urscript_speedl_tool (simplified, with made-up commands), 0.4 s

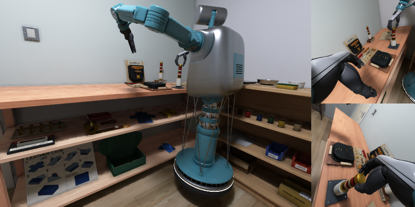R 228 -39 1353, -1 100 1, -100 -1 9, 31, tips 14 23 124, 25 69 125, 7 70 126. L -145 -105 976, 34 94 5, 13 0 -99, 81, tips 15 1 124, 21 -95 126, 5 -95 125. Base. Camera 996, 1 24 97, 100 -5 0

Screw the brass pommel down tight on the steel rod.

right: speedl(in_tool([0.002, 0.000, 0.001, 0.00, 0.01, -1.19]), a=5)
right: rq_move(140)
right: set_thumb([0.003, -0.011, 0.000])
right: set_index([-0.002, 0.018, 0.000])
right: set_middle([0.000, 0.012, -0.002])
left: speedl(in_tool([0.000, 0.000, 0.000, 0.00, 0.00, 0.00]), a=5)
left: rq_move(41)
left: set_thumb([0.000, 0.000, 0.000])
left: set_index([0.000, 0.000, 0.000])
left: set_middle([0.000, 0.000, 0.000])
set_base([0.000, 0.000, 0.000])
